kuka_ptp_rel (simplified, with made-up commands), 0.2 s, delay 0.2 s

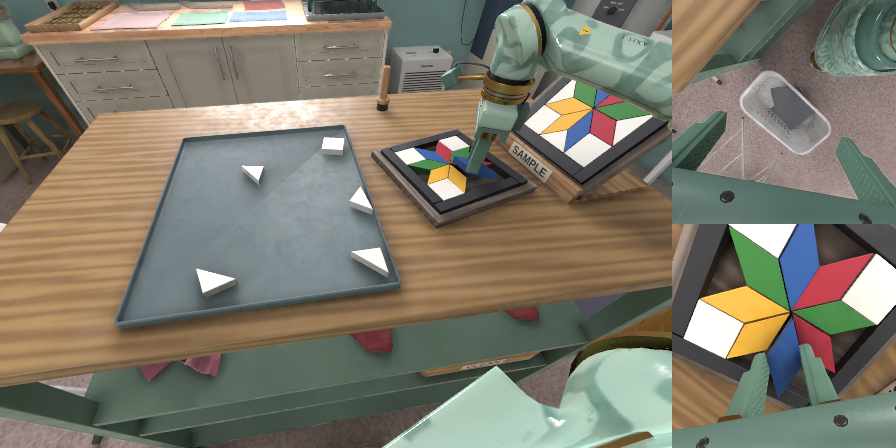R joints 102 82 -85 100 -130 121 -63, 436 -482 989, 0 0 -100, 65 -76 0, 32. L joints 156 81 -115 139 165 -129 -149, 300 317 1082, 1 0 -100, -97 -26 -1, 110. Torso joints 276. Base. Head -28 48. Camera 161 -37 1309, 59 -32 -74, -47 -88 0

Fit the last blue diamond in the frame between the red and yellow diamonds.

R: PTP_REL {A1 -0.39, A2 0.13, A3 -0.03, A4 0.20, A5 0.24, A6 -0.62, A7 0.41}
R: GRIP(0.0)
